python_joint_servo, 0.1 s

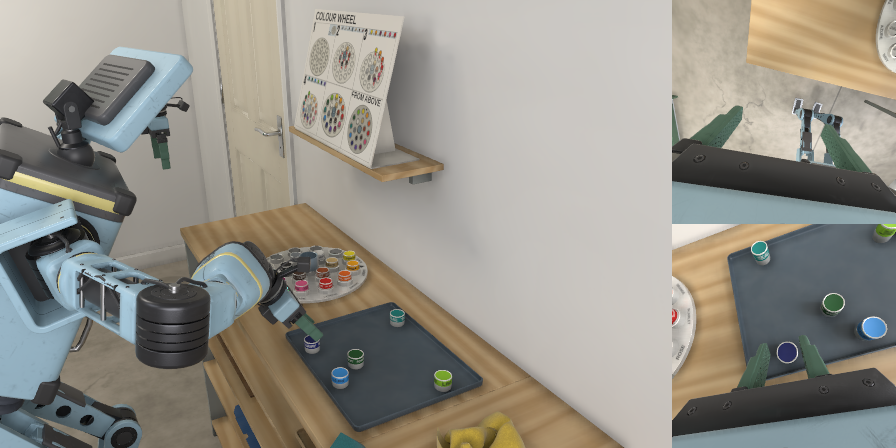R joints 132 74 -114 134 -132 66 76, 488 -326 56, 59 -5 -81, -7 -100 0, 42. L joints 155 74 -89 124 -61 112 -124, 348 346 264, 0 0 -100, 0 -100 0, 110. Torso joints 364. Base. Camera 100 -1290 717, 39 83 -39, 90 -44 -4
right.servo_j([2.305, 1.285, -1.989, 2.345, -2.312, 1.157, 1.328])
right.gripper.move(0.042)
left.servo_j([2.699, 1.292, -1.549, 2.171, -1.070, 1.956, -2.162])
left.gripper.move(0.110)
torso.move(0.364)
base.move(0.000, 0.000, 0.000)

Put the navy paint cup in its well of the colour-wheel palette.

right.servo_j([2.262, 1.281, -2.001, 2.336, -2.365, 1.134, 1.351])
